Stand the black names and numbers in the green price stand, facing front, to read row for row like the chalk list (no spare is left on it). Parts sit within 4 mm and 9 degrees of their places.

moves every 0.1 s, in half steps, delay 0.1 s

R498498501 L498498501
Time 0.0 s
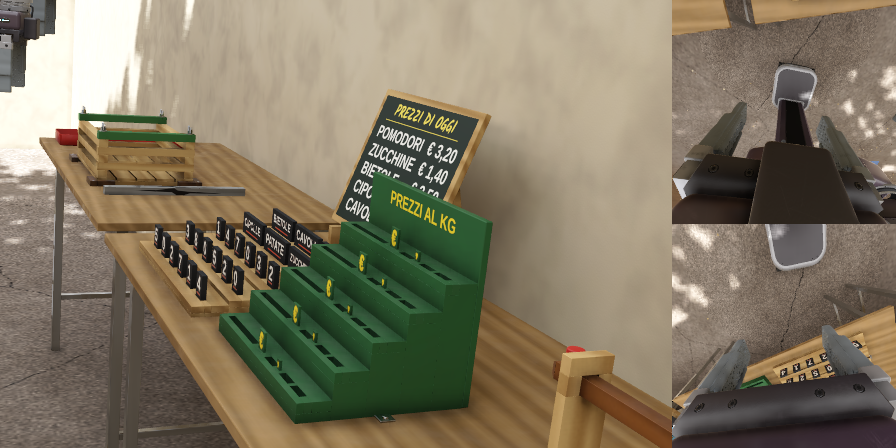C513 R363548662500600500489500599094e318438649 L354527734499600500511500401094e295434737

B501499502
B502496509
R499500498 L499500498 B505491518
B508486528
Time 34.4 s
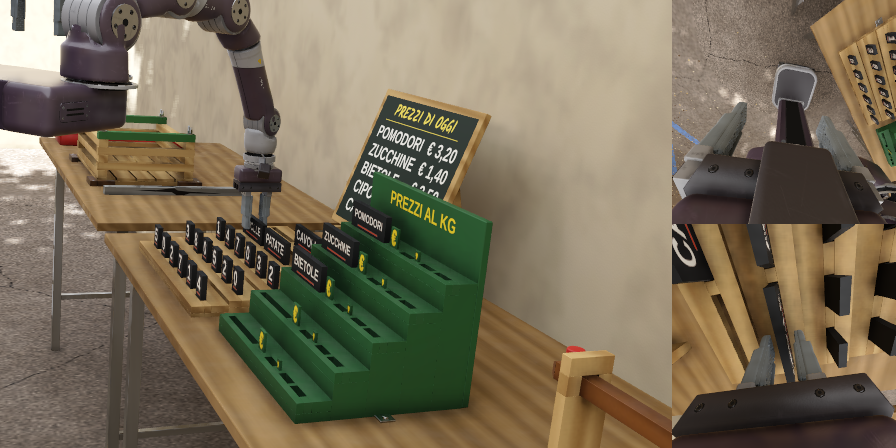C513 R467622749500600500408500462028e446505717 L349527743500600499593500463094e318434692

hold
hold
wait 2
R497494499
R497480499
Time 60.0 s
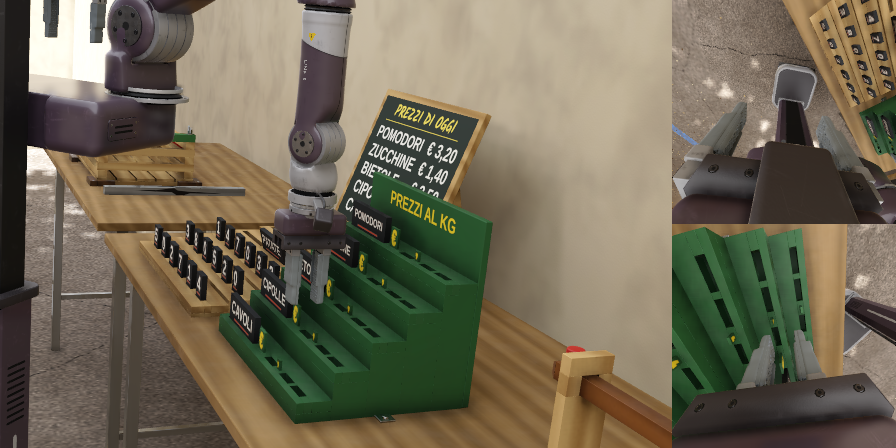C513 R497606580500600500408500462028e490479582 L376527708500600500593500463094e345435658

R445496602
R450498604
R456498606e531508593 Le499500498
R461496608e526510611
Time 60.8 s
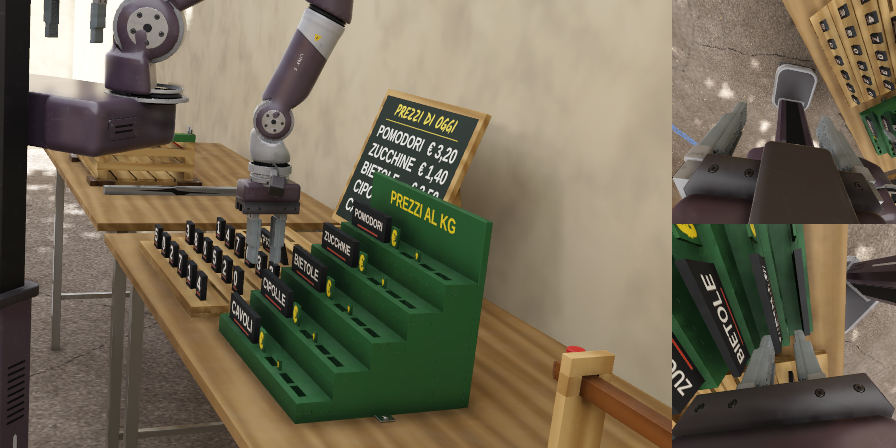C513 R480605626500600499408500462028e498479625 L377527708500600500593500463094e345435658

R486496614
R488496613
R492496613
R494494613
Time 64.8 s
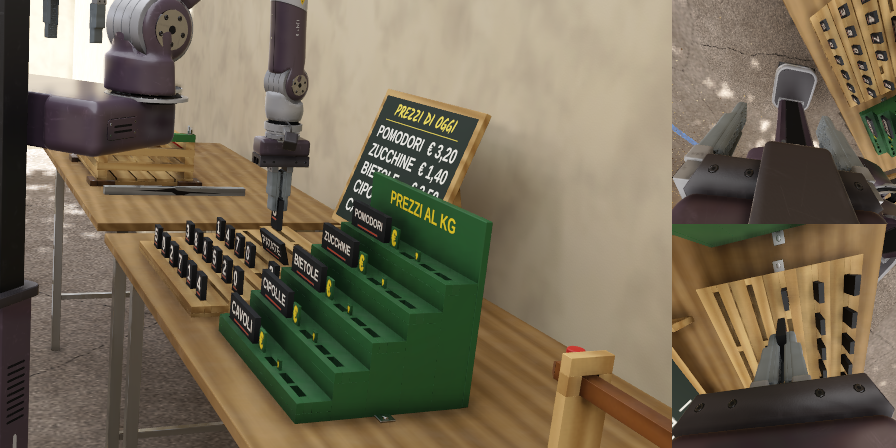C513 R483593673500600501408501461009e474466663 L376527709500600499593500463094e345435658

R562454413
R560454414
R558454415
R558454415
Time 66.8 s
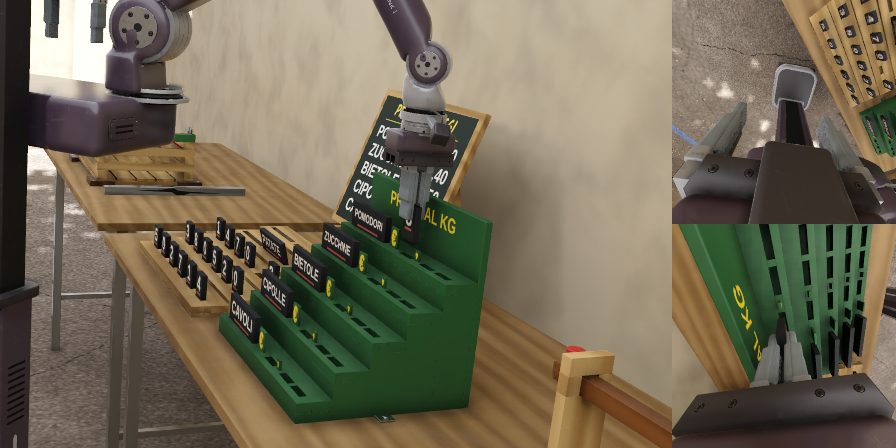C513 R537578599499600500408500461009e493466607 L377527708500600499593500463094e345435658

hold
hold
R500498500
hold
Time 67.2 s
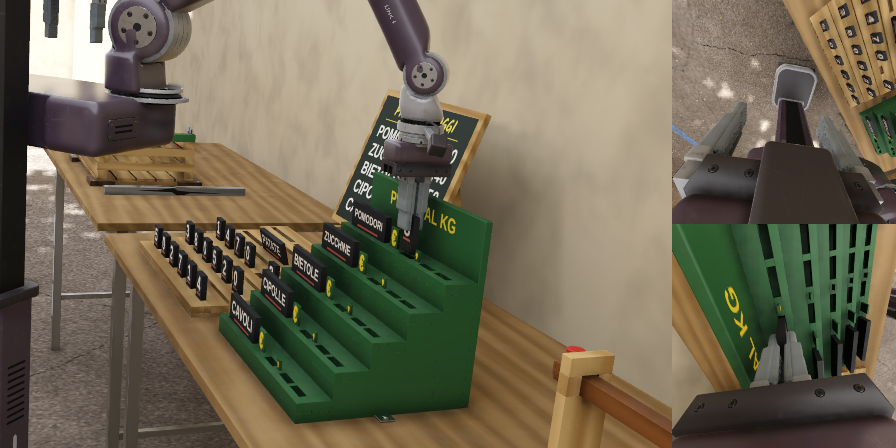C513 R537581599500600500408500461009e494467606 L376527708500600499593500463094e345435658

R498502501
R498508501
R498510501
R498510501
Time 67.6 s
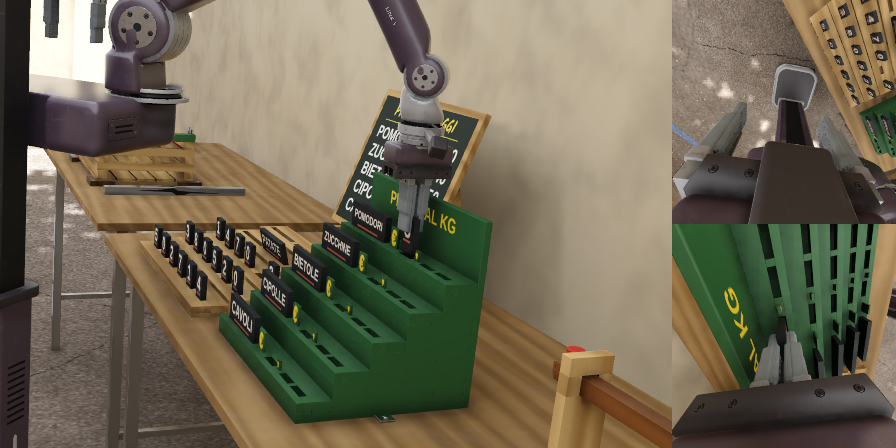C513 R537582599500600500408500461009e495468606 L377527708500600499593500463094e345435658

R498510501
R498508501
R498508501
R498508501
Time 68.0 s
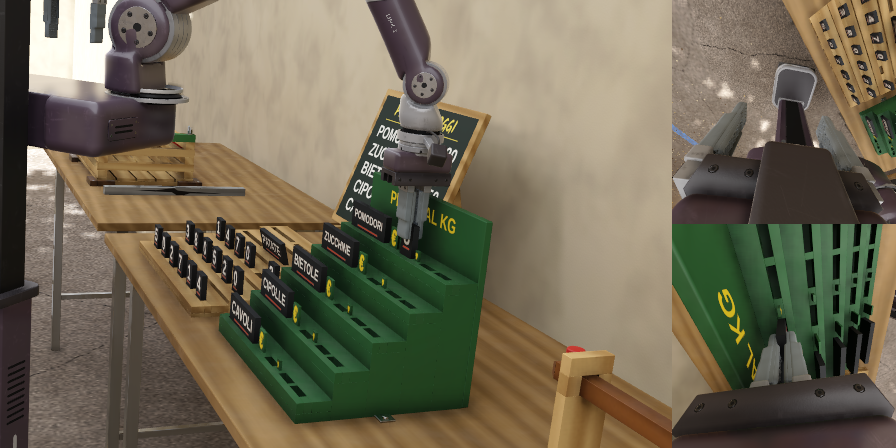C513 R537584599500600500408500461009e496470606 L376527708500600499593500463094e345435658

R498508501
hold
hold
hold
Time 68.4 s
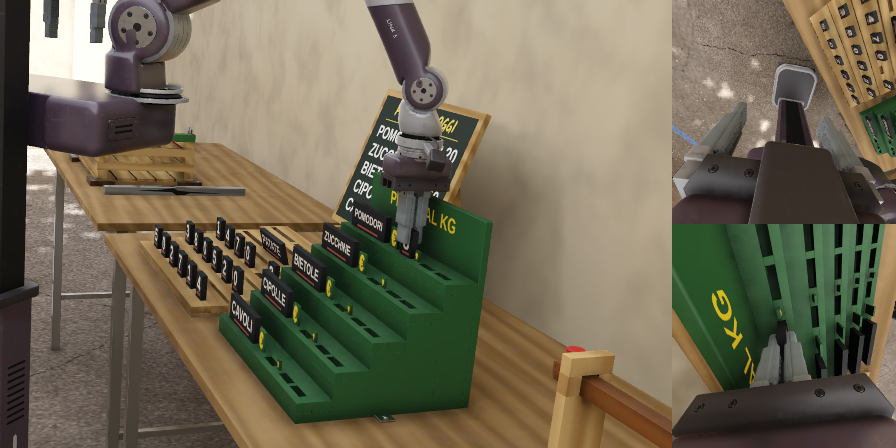C513 R537586599500600500408500461009e496471606 L376527708500600499593500463094e345435658

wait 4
R498498501500500500519
hold
hold
hold
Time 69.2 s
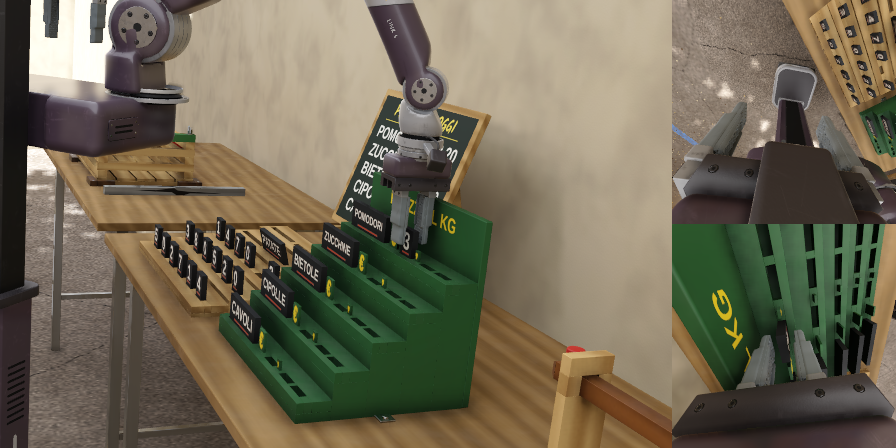C513 R537586599500600500408500461028e496471606 L377527708500600499593500463094e345435658

hold
R496496502
R496486502
R496462502
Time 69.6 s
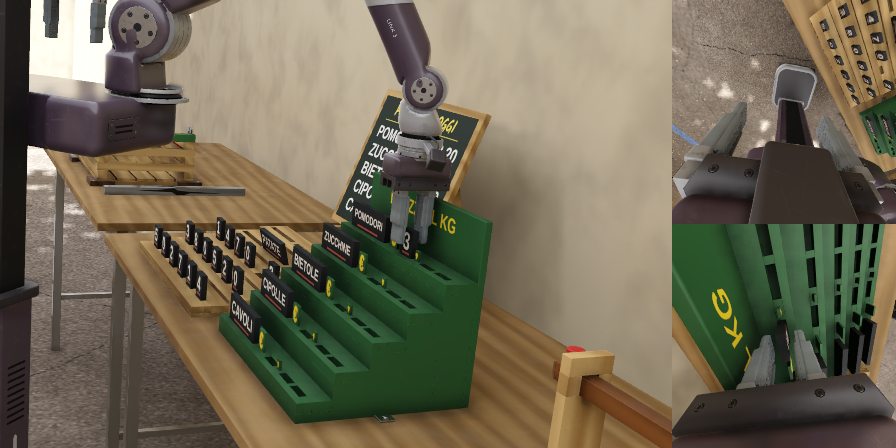C513 R537586600500600500408500461028e496471606 L377527708500600499593500463094e345435658

R492440506
R477434526
R460446547
R445472567
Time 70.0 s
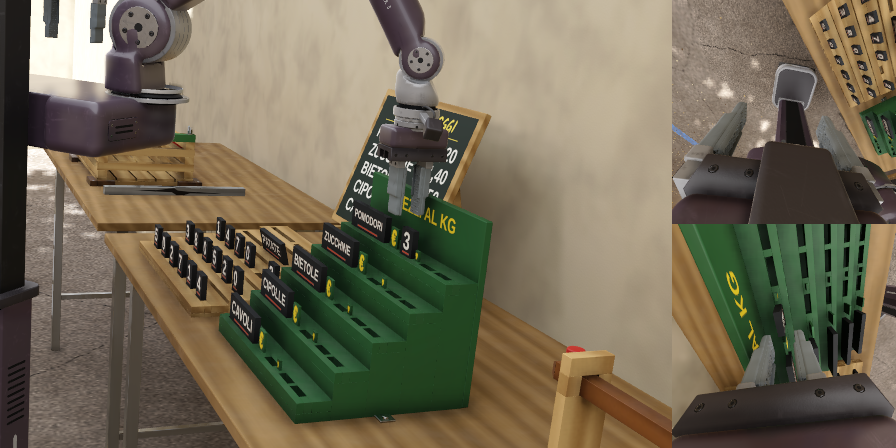C513 R534574603500600500408500461028e491463609 L376527708500600499593500463094e345435658

R433496581
R431514584
R432524583
R434528583
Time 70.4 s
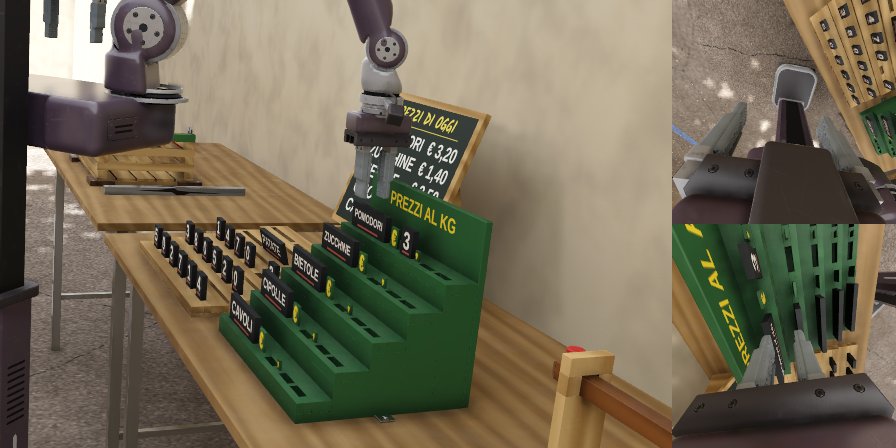C513 R520574620500600499408500461028e484456618 L376527708500600499593500463094e345435658

R432530582
R432530582
R433530581
R432532582
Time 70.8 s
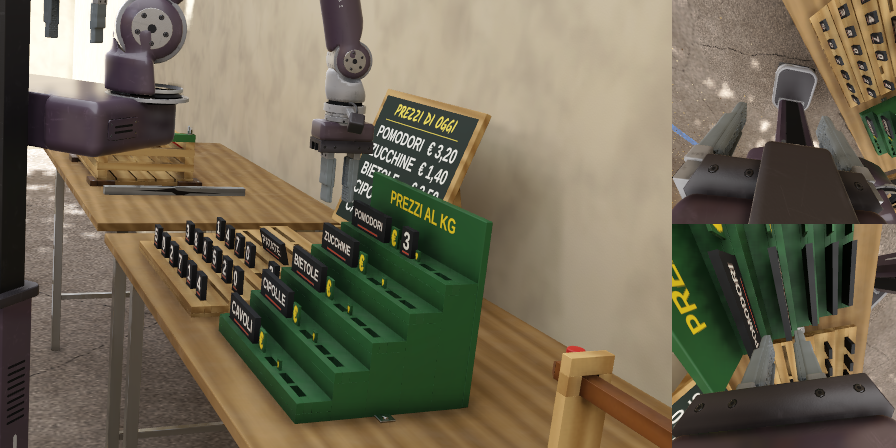C513 R507581638500600499408500461028e483457630 L377527708500600499593500463094e345435658

R433536579
R434544578
R437552575
R444564569
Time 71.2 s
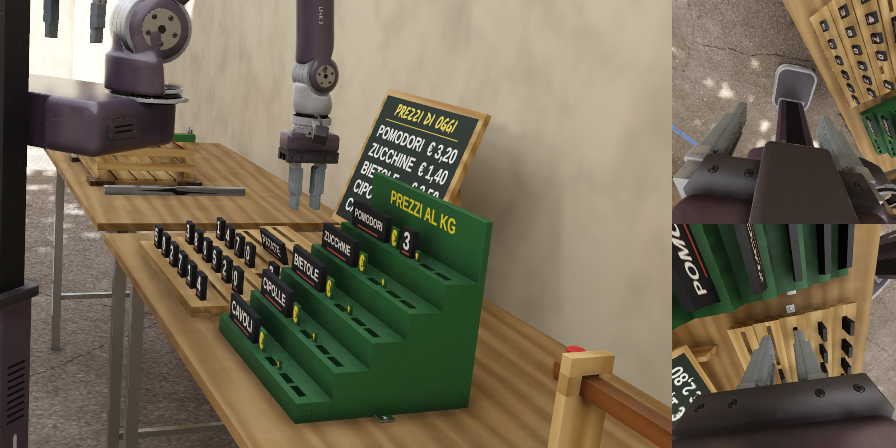C513 R493589655500600499408500461028e481462646 L376527709500600499593500463094e345435658

R453574561e506568585 Le500502500
R463586545e509582577
R474594534
R485594520
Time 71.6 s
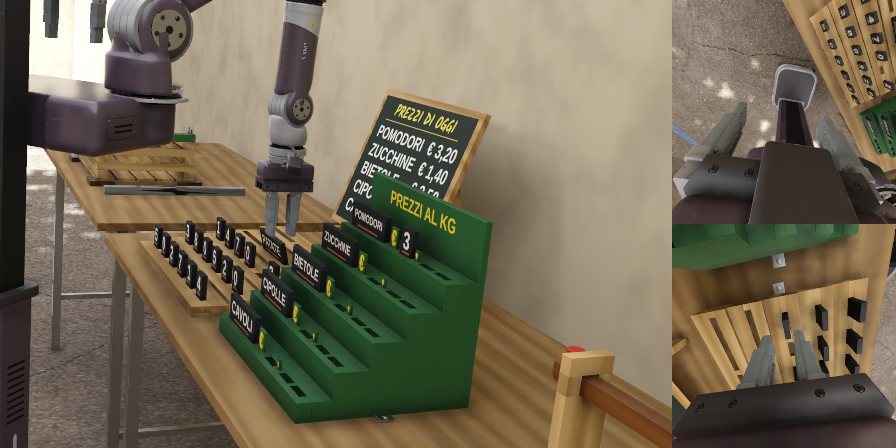C513 R484607667500600499408499461028e482476663 L376527709500600499593500463094e345436657

R493584508
R497562499
R497536497
R497514499
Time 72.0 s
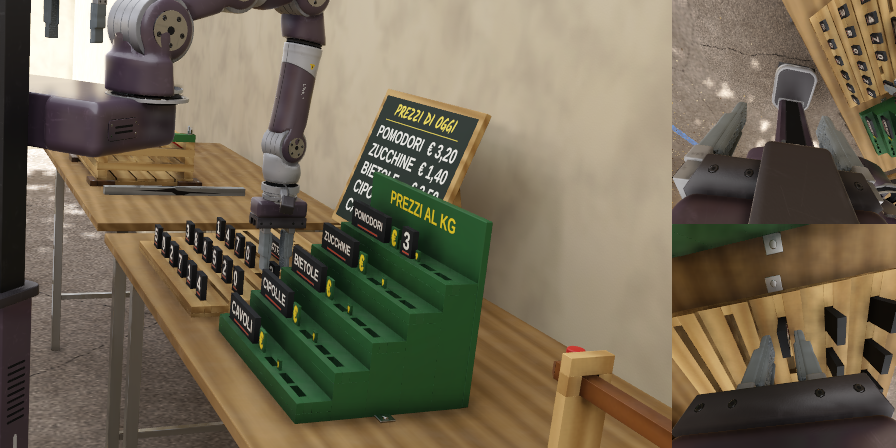C513 R483623669500600499408499461028e484493670 L377527709500600499593500463094e345436657

hold
hold
R499500498500500500472
hold
hold
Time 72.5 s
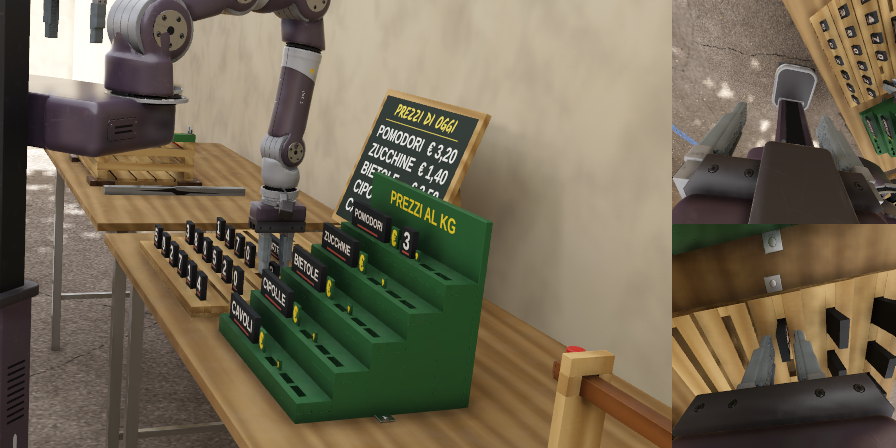C513 R483624669500600500408500461022e485496670 L376527709500600499593500463094e345436657

hold
R497496499
hold
R499486498
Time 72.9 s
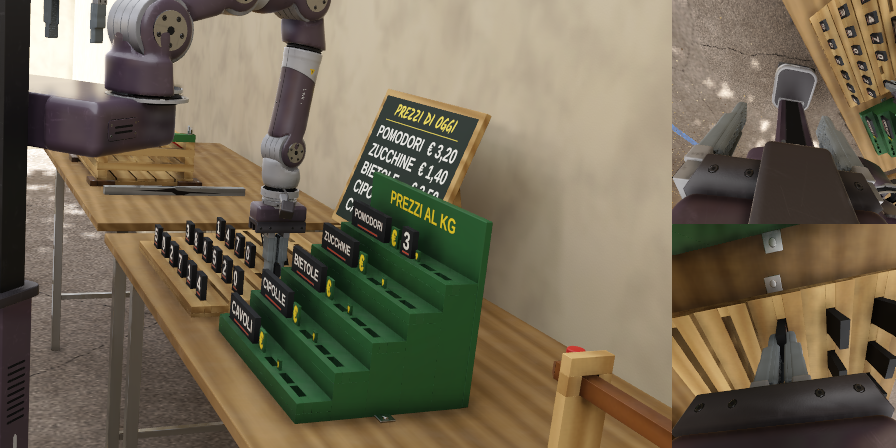C513 R483624669500600500408500461009e485496670 L376527709500600499593500463094e345436657

R499460498
R500434496
R502412486
R509398476
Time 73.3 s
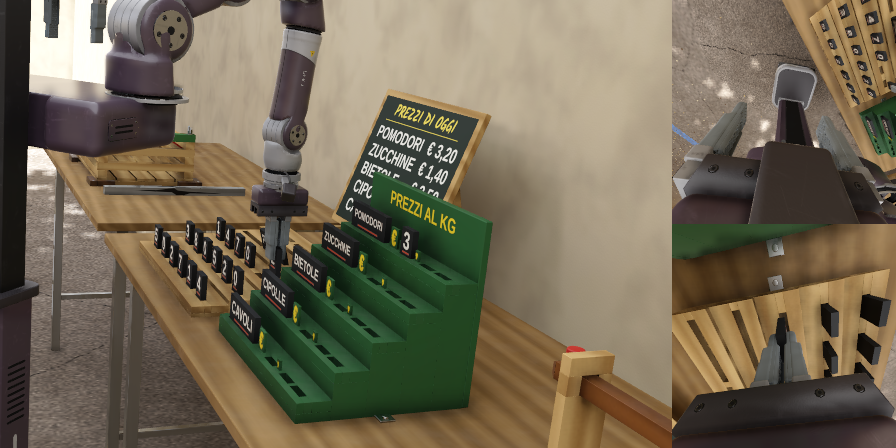C513 R483613668500600500408500461009e483488668 L377527709500600499593500463094e345436657

R518400461
R524408447
R534420434
R540432425
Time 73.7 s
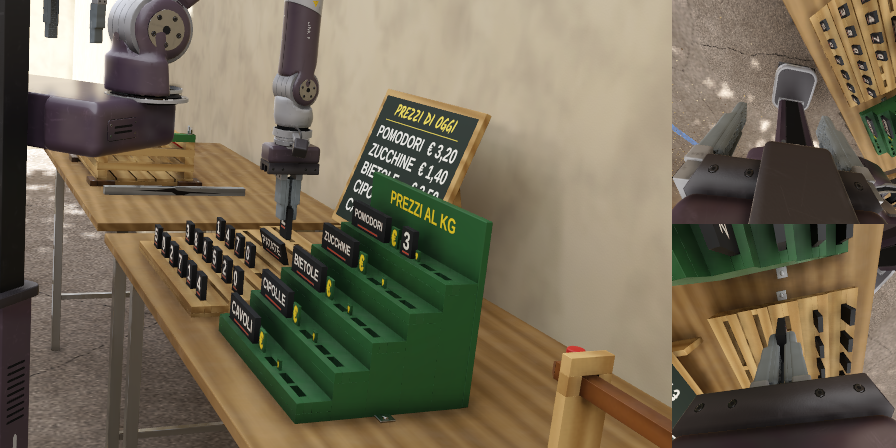C513 R488593659500600500408500461009e480467656 L376527709500600499593500463094e345436657

R546440418
R549448414
R549456410
R551458409
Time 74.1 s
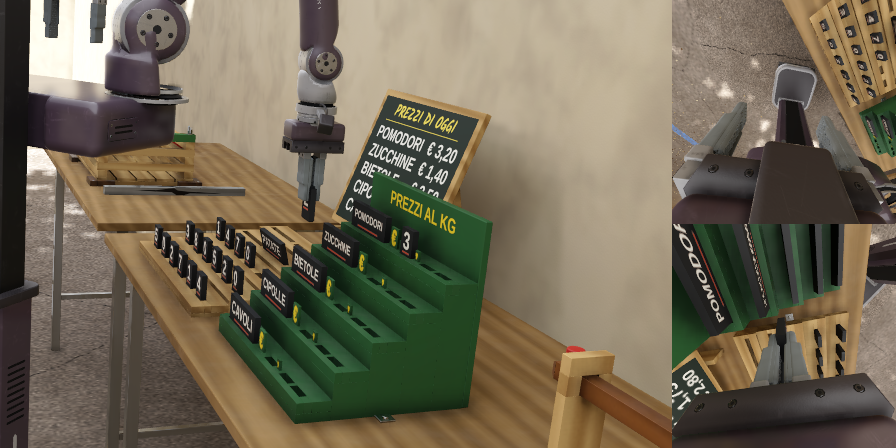C513 R498581642499600501408500461009e480456637 L376527709500600499593500463094e345436658

R552458411
R553460413
R555460414
R557458413
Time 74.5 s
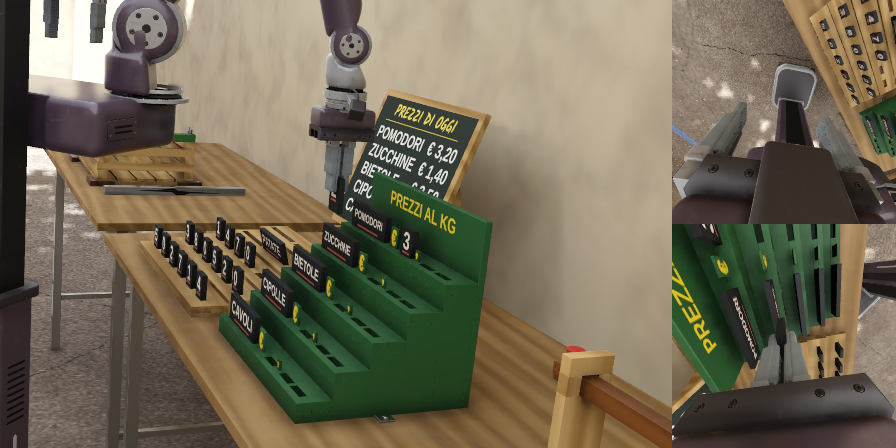C513 R509572623499600501408500461009e479451622 L376527708500600499593500463094e345436658

R560458414
R563458416
R566458422
R568462423
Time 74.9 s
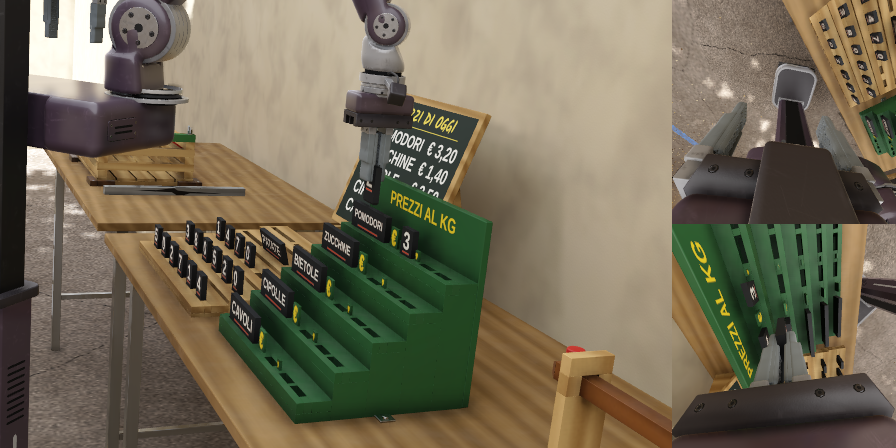C513 R523563605499600501408500461009e479451612 L376527708500600499593500463094e345436658

R572470426
R572490432
R562530443
R545566458498500496500
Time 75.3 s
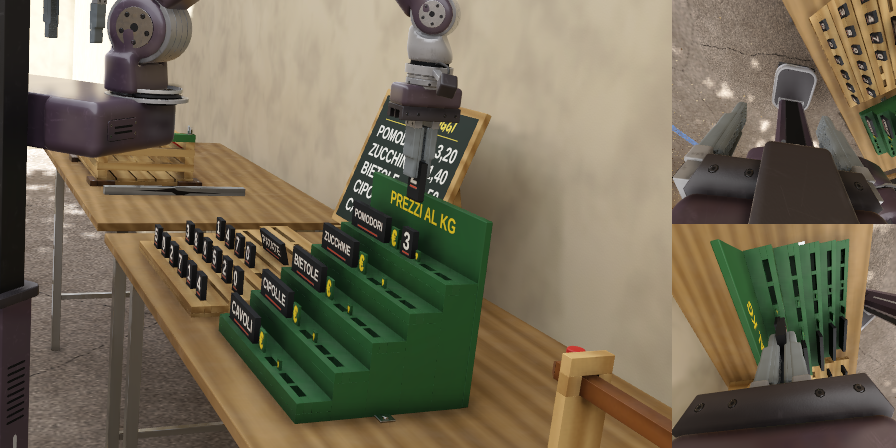C513 R538560589499600500408499461009e484456604 L376527708500600499593500463094e345436657

R526586475
R510584489
R503564497
R498538501
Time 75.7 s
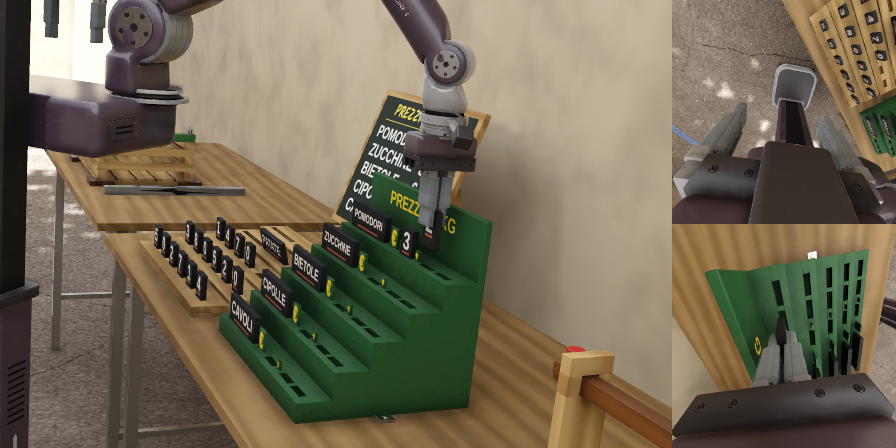C513 R543577584500600500408500461009e494469599 L377527708500600499593500463094e345436657

R496516502
R498502501
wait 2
R498500501
R498504501
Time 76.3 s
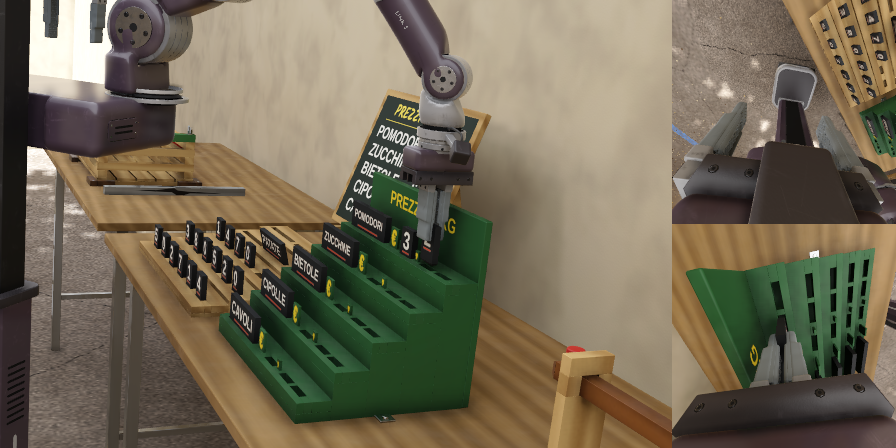C513 R543581585500600500408500461009e496472598 L376527708500600499593500463094e345436657

R498508501
R498510501
R496510502
R498510501
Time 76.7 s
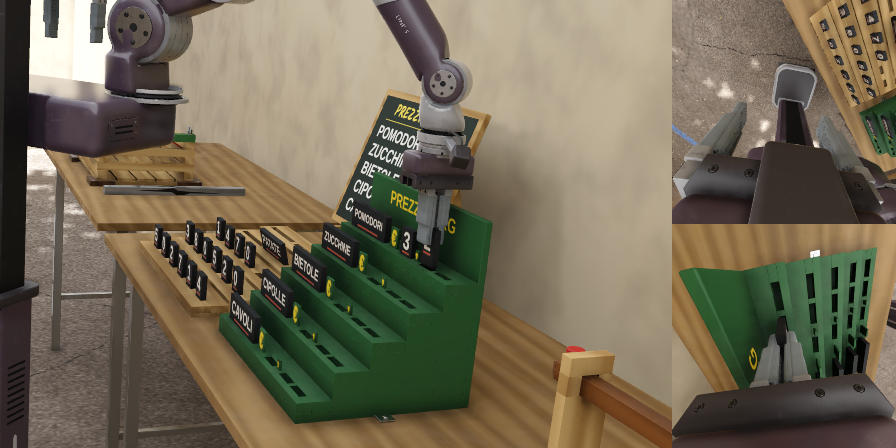C513 R543583585500600500408500461009e496474598 L376527708500600499593500463094e345436657

R498508501
R497508499
R497510499
R498508501
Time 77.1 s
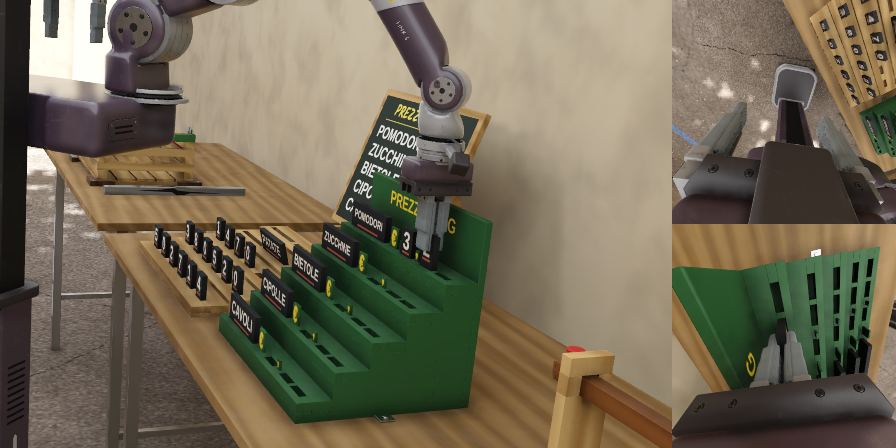C513 R543585585500600500408500461009e497475598 L376527708500600499593500463094e345436657

R498504501
hold
hold
hold
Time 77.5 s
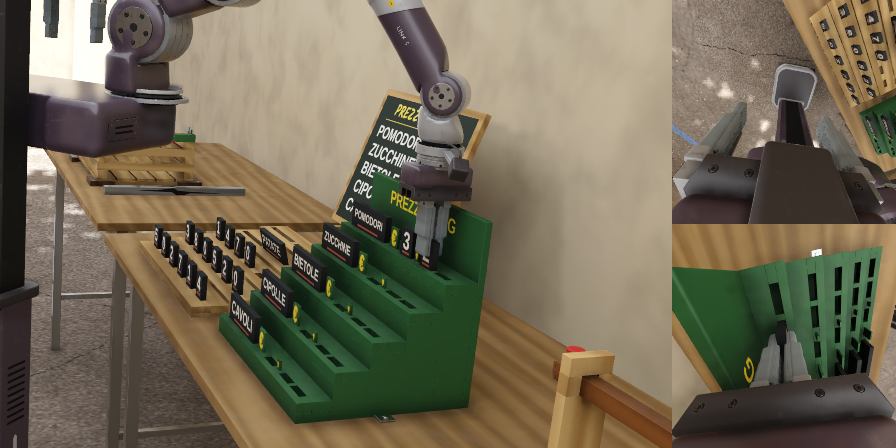C513 R543587585500600500408500461009e498476598 L377527708500600499593500463094e345436657

R498498501500500500519
hold
hold
hold
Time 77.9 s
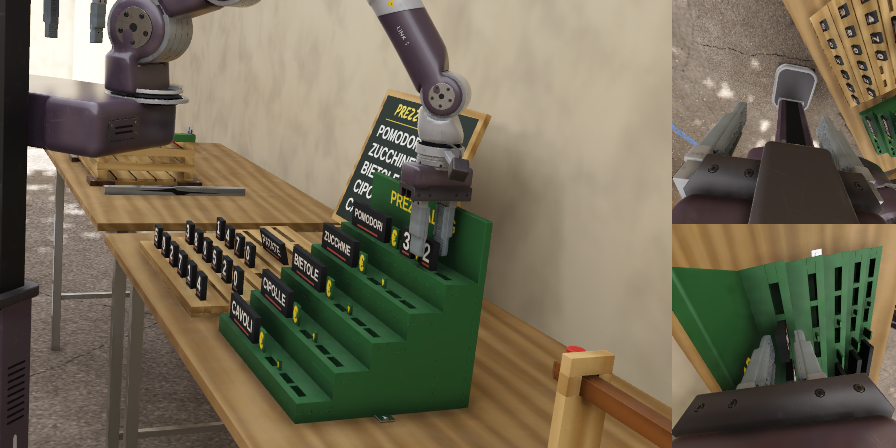C513 R543587585500600500408500461028e498476598 L376527708500600499593500463094e345436657

R496496502
R496492502
R496474502
R496444502
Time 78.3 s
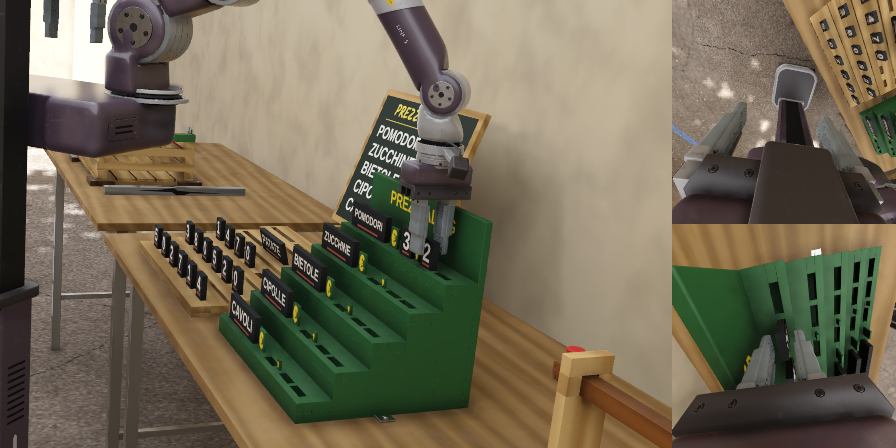C513 R543586585500600500408500461028e497476598 L377527708500600499593500463094e345436657

R481430517
R457438541
R437460559
R425486571
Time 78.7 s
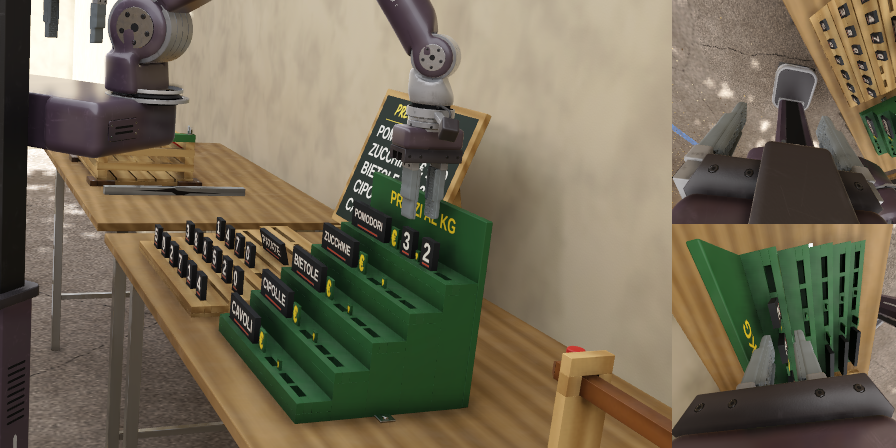C513 R537573590501600500408501461028e491465602 L376527708500600499593500463094e345436657

R421506578
R422518579
R421524578
R419528578
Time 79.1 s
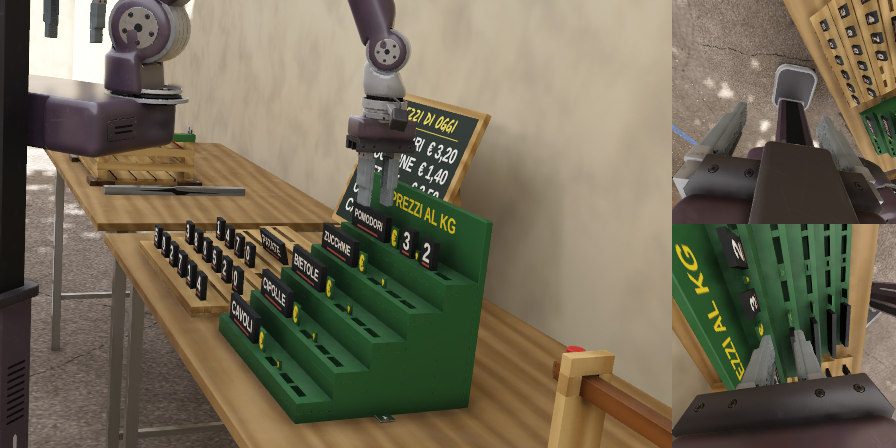C513 R521574607501600499408501461028e485457611 L377527708500600499593500463094e345436657

R419528578
R419528578
R419528578e499504555
R419528578e498508563
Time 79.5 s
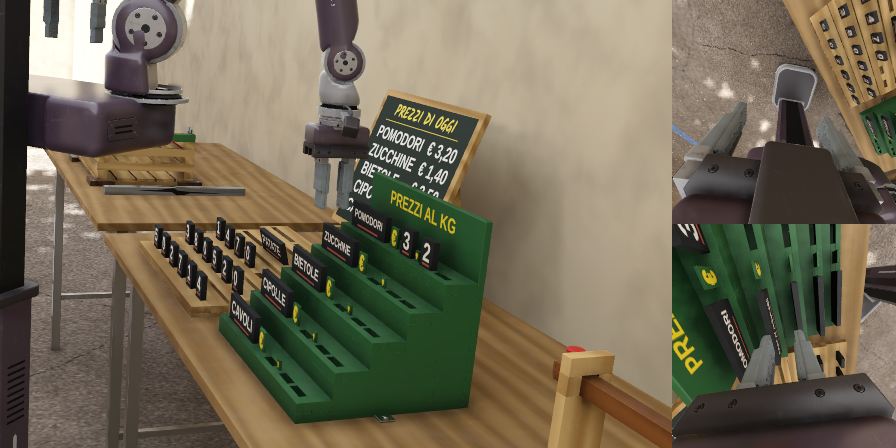C513 R504581624501600499408500461028e482456621 L376527708500600499593500463094e345436657

R419528578
R419528578e481520574 Le500500500
R420532576e478528582
R422538575
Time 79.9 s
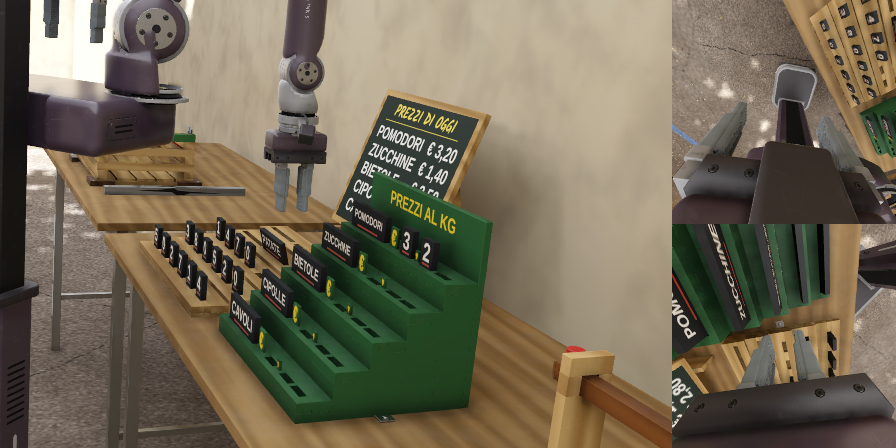C513 R487587641501600500408500461028e481459636 L377527708500600499593500463094e345435658

R429548572
R436560566
R444576556
R454588545
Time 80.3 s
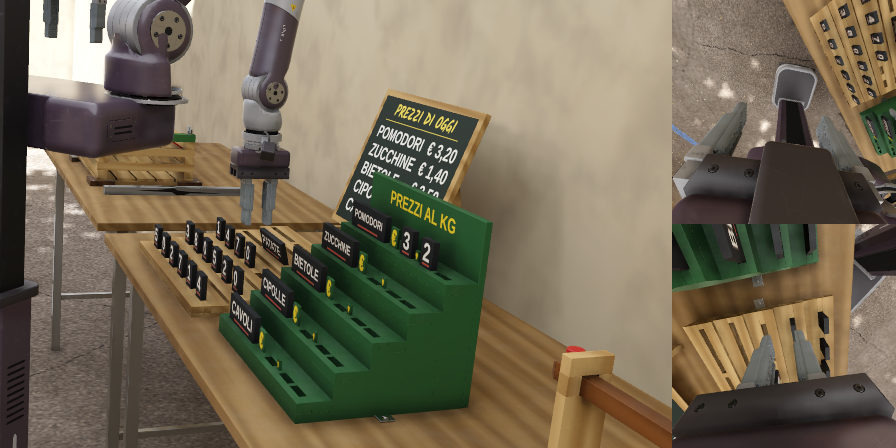C513 R473599656501600499408500461028e476469657 L376527709500600499593500463094e345436657

R468596532
R483596516
R492584506503500501500
R498558501
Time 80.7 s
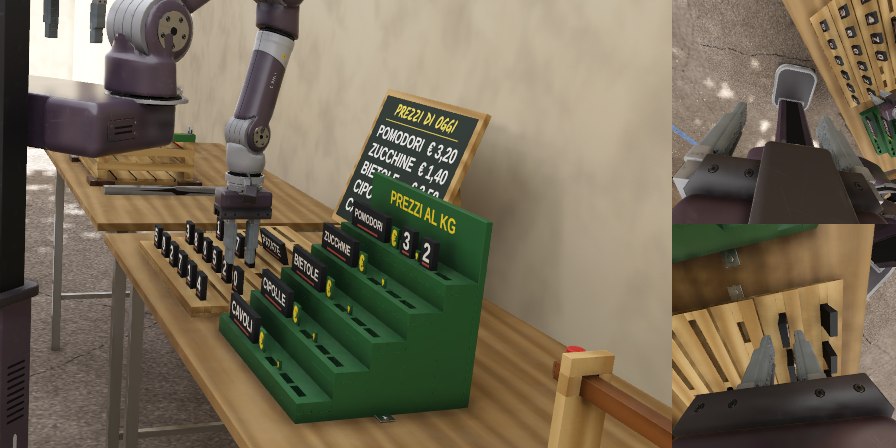C513 R467620662500600499408500461028e475490672 L376527709500600499593500463094e345436657

R499530498
R499510498
hold
hold
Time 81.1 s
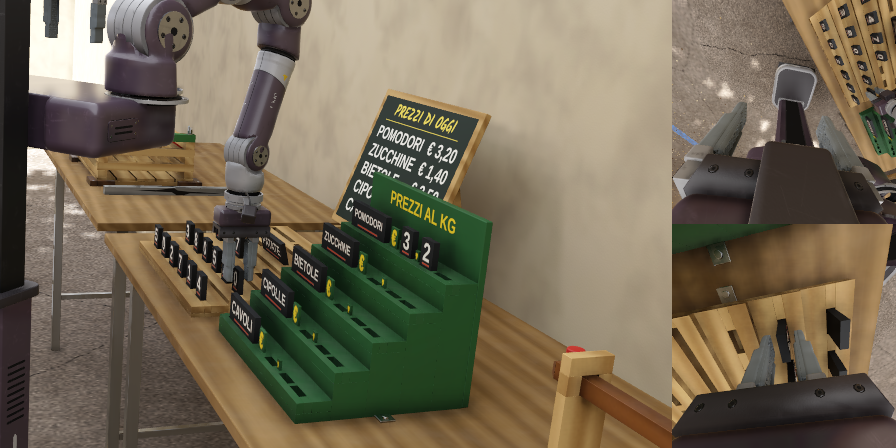C513 R467626662500600500408500461028e476499673 L376527709500600499593500463094e345436657

hold
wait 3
R499500498
hold
R499498498
